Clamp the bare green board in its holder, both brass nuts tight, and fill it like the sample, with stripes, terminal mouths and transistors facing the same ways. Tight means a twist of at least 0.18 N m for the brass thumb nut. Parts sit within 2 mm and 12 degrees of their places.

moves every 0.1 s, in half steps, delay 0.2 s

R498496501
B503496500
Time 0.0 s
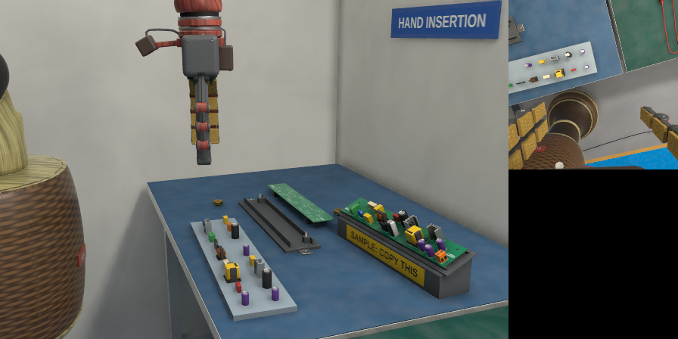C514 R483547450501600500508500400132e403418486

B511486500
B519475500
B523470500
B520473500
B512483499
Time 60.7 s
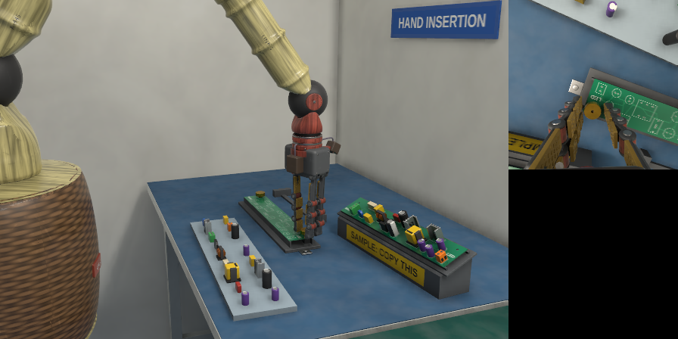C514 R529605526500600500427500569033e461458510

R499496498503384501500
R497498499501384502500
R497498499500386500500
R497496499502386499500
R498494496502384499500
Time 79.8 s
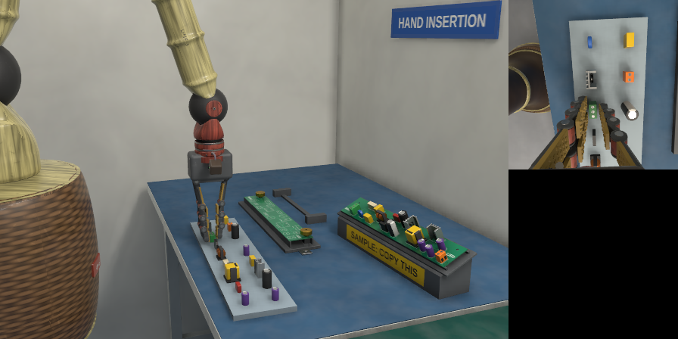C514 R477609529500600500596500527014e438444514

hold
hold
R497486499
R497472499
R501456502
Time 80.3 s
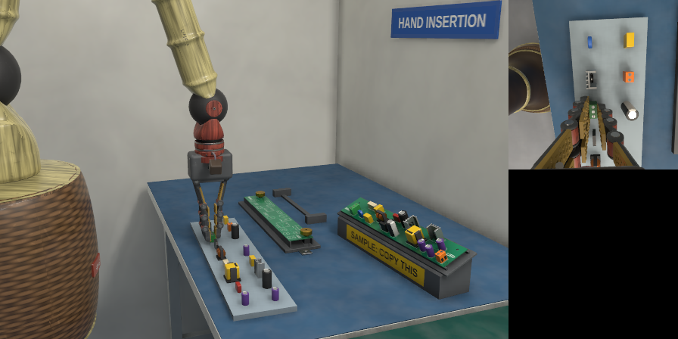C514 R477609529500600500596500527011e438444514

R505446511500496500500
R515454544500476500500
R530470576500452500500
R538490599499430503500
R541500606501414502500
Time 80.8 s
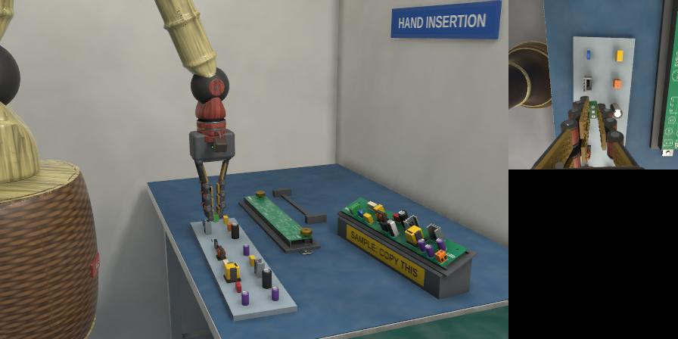C514 R479598536501600500592500538011e432437513

R540504603503408501500
R538500599504408500500
R535500598504410500500
R537502597504412500500
R535502592504420500500
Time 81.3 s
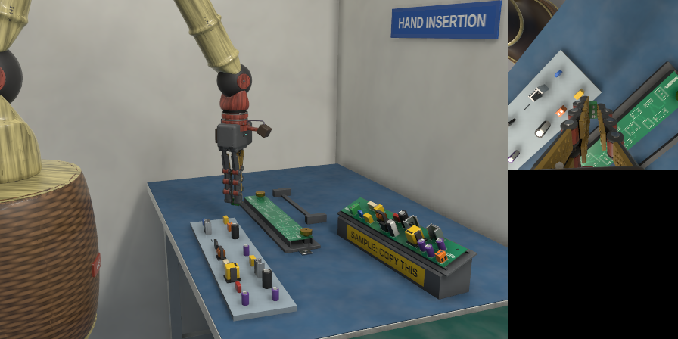C514 R490598565499600498536502593011e437444528

R533502584504432500500
R526504567504450498500
R519508551502464499500
R512512532502482499500
R507516515
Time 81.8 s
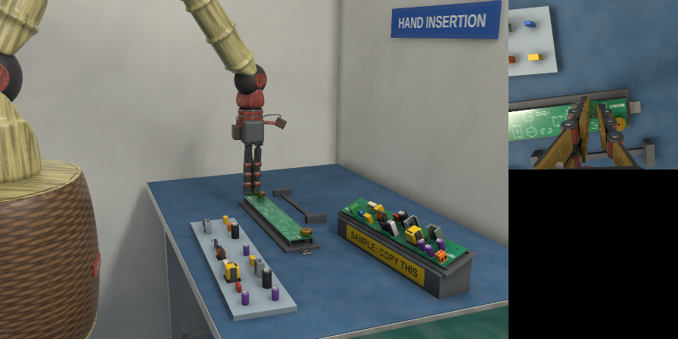C514 R499600588500600499474501597011e442454541

R499510503502500499500
hold
hold
hold
R501502497
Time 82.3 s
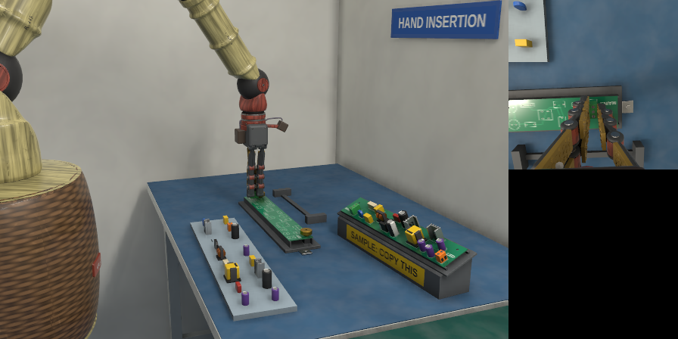C514 R500603591500600500469500595011e444458544

R502506499
R498506496
hold
R497498497
R498496501
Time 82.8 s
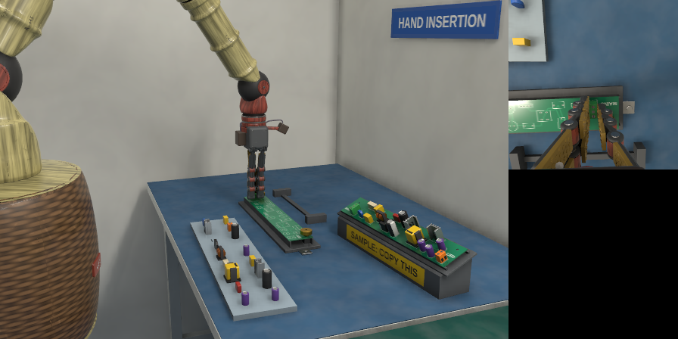C514 R500605591500600500469500595011e445459544

R497500499
R498504496
hold
hold
R498502496500498500510
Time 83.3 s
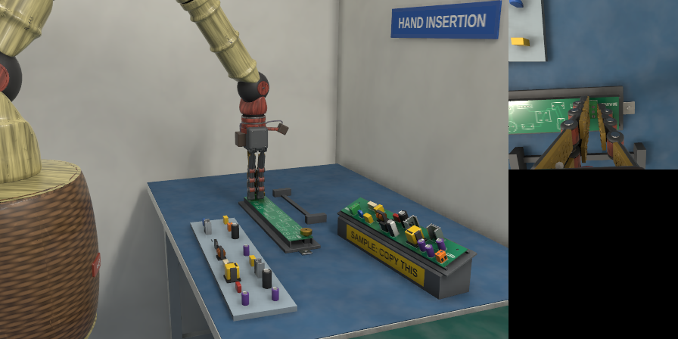C514 R501605591500600500469500595011e445459545

R498502496500498500505
R498502496500500500500
hold
R497492499
R497476497
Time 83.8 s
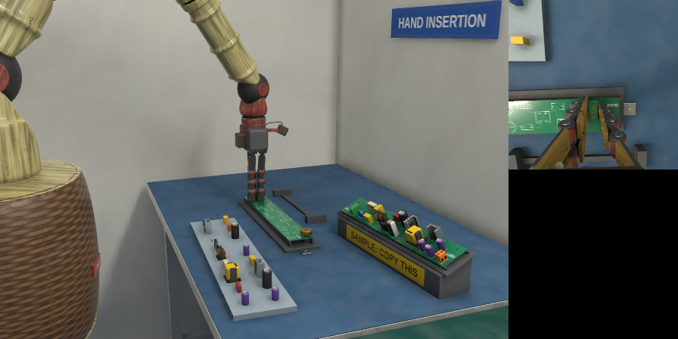C514 R501606591500600500469500595016e445460545

R496462495500502500504
R486460484500512500500
R474464468500526500500
R458478446500552500500
R449488435500576500500
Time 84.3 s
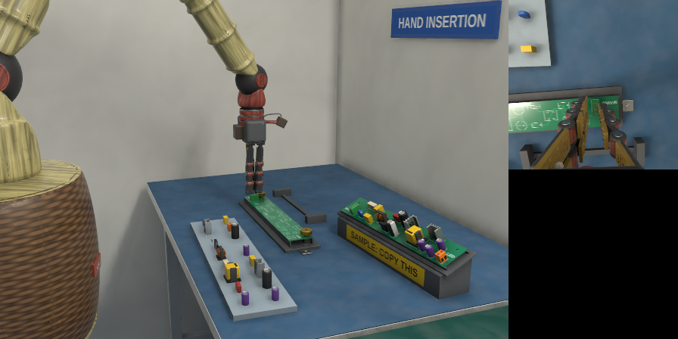C514 R499600589500600500475500597016e443455543

R445496432500588500500
R449496435497592499500
R449496435498592501500
R448496438498592501500
R446496434498590501500
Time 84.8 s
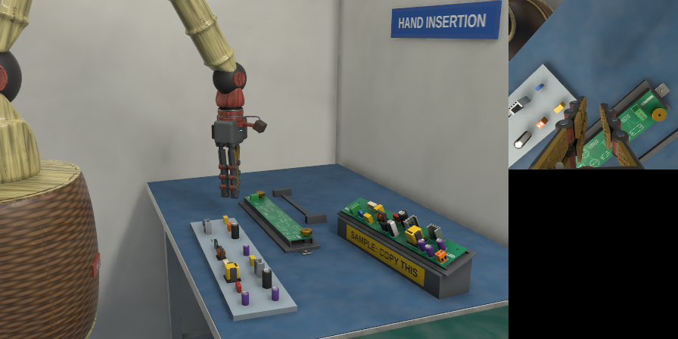C514 R486598572501600500547500588020e436446534

R449496435498584501500
R454500442498568501500
R462506454498548501500
R475514469498526501500
R489514485
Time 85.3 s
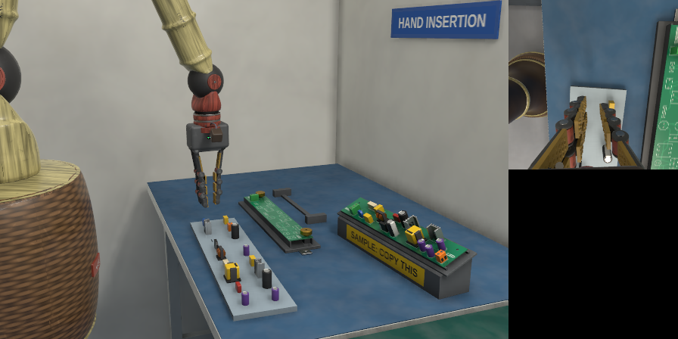C514 R473598556500600500594500533020e429439525

R495508494
R497502497
hold
hold
R497508499
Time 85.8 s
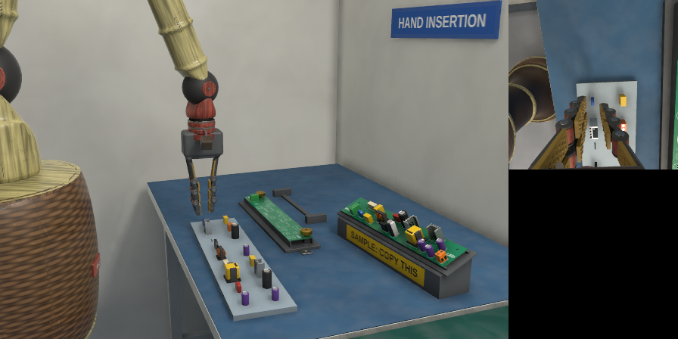C514 R471601553500600500596500526020e429440525

R497520499
R497526499
R497524499
R497518497
R499512498
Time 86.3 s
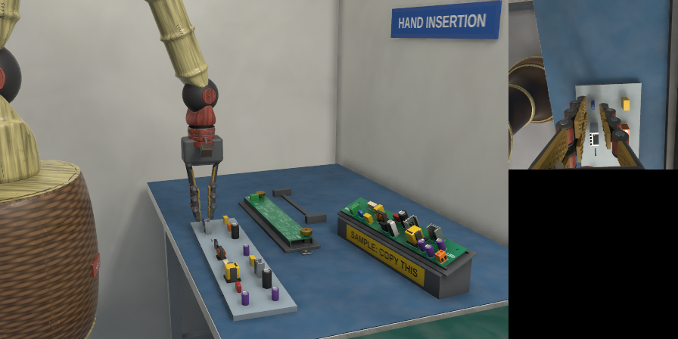C514 R470606553500600499596501526020e432443526

R499506498
hold
hold
R497496497502500499480
hold
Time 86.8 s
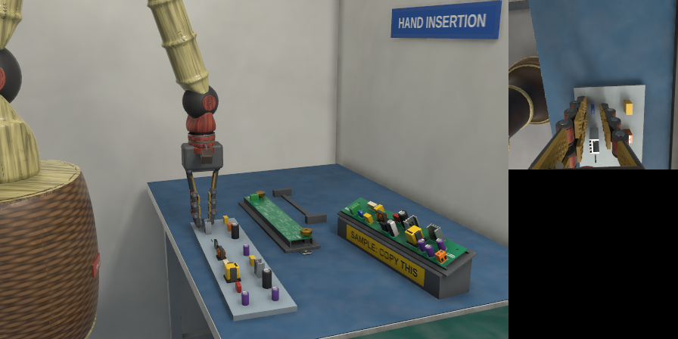C514 R470609553500600499596500526020e434445528

hold
hold
hold
hold
hold
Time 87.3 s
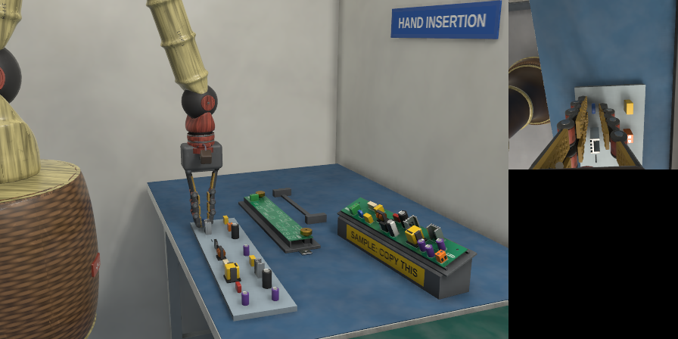C514 R470609553500600500596500527015e433445527

hold
hold
hold
R499494498
R499486498
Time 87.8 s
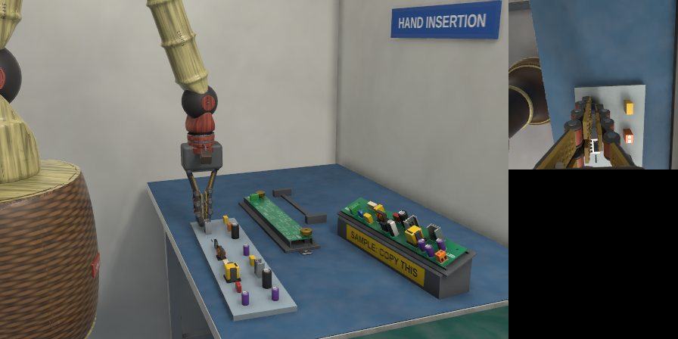C514 R470609553500600500596500526005e433445527

R500476500
R511468510
R526466523500498500500
R549474546
R565486563498498501500
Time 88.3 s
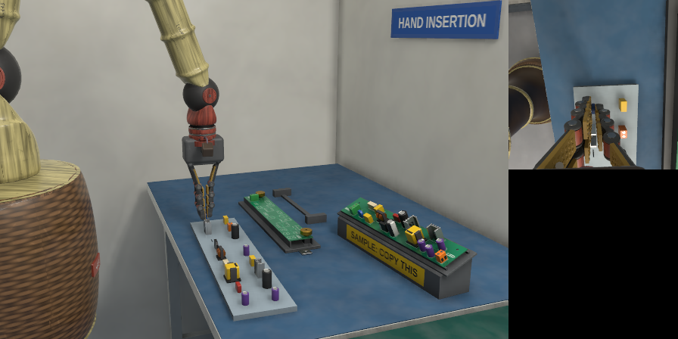C514 R472604555500600500596500527005e432443526

R576490571500496500500
R576492571
R569490565502496499500
R560490556
R549496546
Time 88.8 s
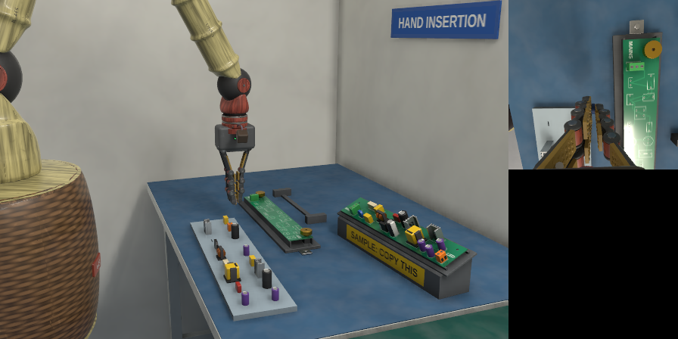C514 R491601573499600499596501529005e438448534

R538502536
R523510522
R511514510501498497500
hold
R499498498
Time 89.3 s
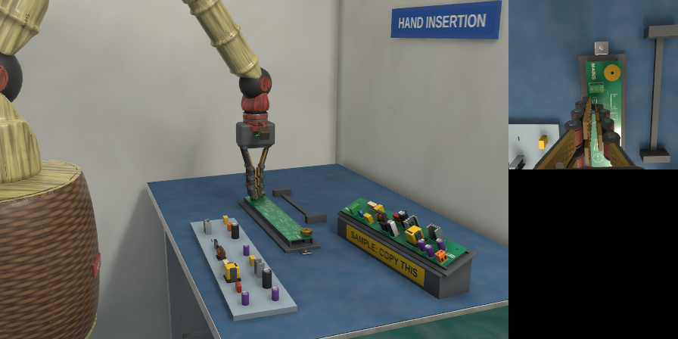C514 R502603583499600499595501530005e445456540

hold
hold
R499502498
R501504497
R497504499
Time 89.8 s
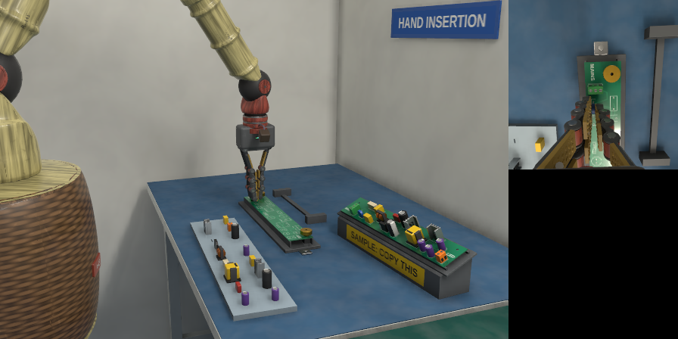C514 R502604583500600500595500531005e445457540

hold
R499500498
hold
R499500498
R499502498
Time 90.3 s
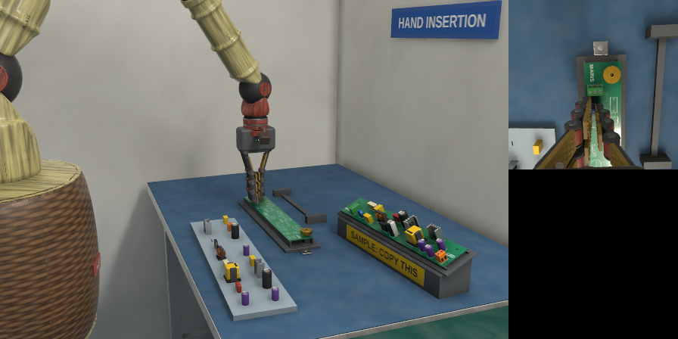C514 R502605583500600500595500531005e445458541

R499502498
hold
hold
R498500496500502500510
R498500496500502500507
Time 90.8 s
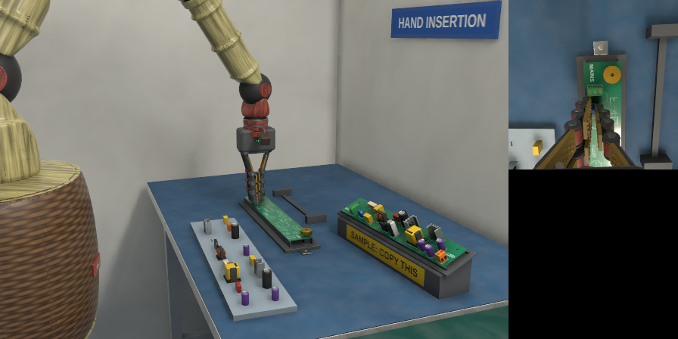C514 R502605583500600500595500531005e446458541

hold
R497500497
hold
hold
R497486499
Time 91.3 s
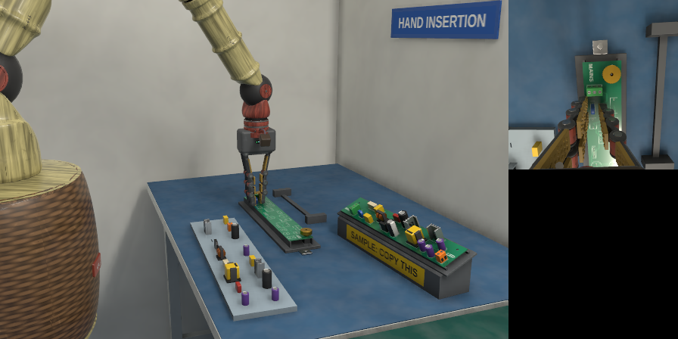C514 R502606583500600500595500530016e446458541

R499468498
R497454493
R489446485
R473458464500500500509
R454480437500502500500
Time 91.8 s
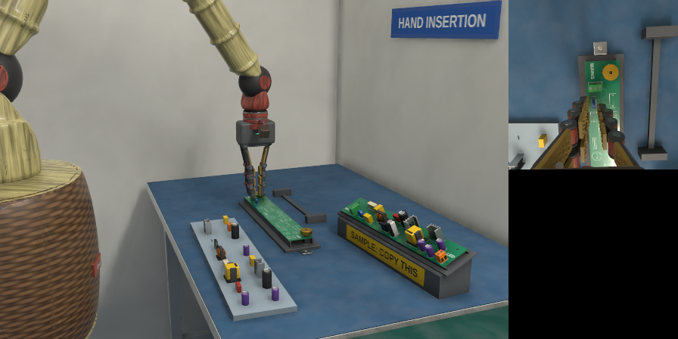C514 R502600583500600500595500530013e444455539

R440500420500504500500
R441506421500504500500
R449508431
R459508444499502503500
R470510459
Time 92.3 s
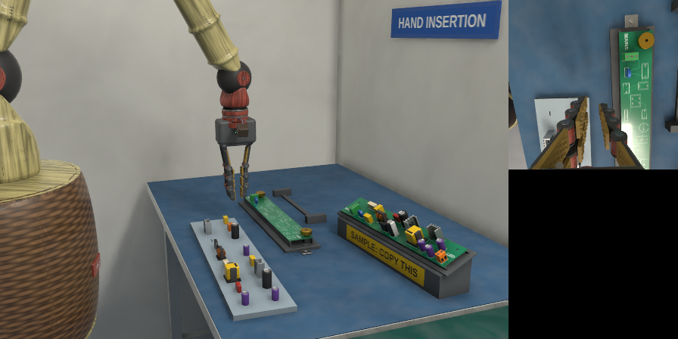C514 R489597565501600500596499528021e437445530

R480514474498502501500
R487510486
R495502494
hold
hold
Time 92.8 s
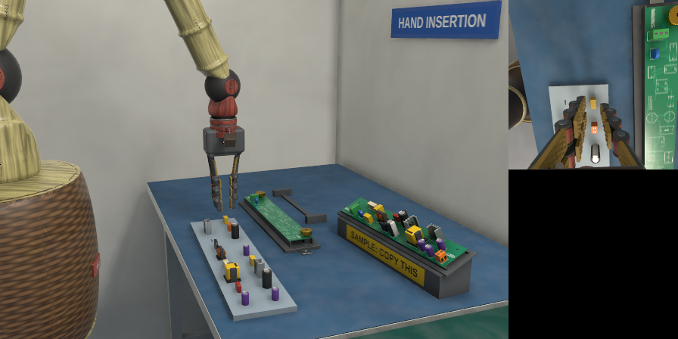C514 R483601557500600500596500527022e435443526

hold
R497510499
R500522500
R499526498
R499524498502500499500
R497520497
